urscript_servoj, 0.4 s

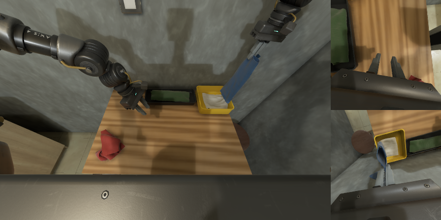R joints 129 27 -141 65 -75 49 -60, 608 -384 329, -1 10 -99, 2 99 10, 3. L joints 114 28 -125 121 -35 12 72, 438 98 155, -9 -42 -90, -94 32 -6, 30. Torso joints 718. Base. Head 0 55. Camera 123 0 603, 57 0 -82, 0 -100 0
servoj([2.2572, 0.4725, -2.4555, 1.1373, -1.3131, 0.8529, -1.0429]) # right
rq_move(249) # right
servoj([1.9813, 0.4949, -2.1809, 2.1053, -0.6053, 0.2066, 1.2561]) # left
rq_move(185) # left
set_torso([0.718])
set_base([0.000, 0.000, 0.0000])
set_head([0.0006, 0.9609])

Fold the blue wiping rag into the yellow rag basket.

servoj([2.1887, 0.5159, -2.4045, 1.1894, -1.2594, 0.7377, -0.9579]) # right
rq_move(255) # right
servoj([1.9806, 0.4963, -2.1816, 2.1040, -0.6048, 0.2082, 1.2539]) # left
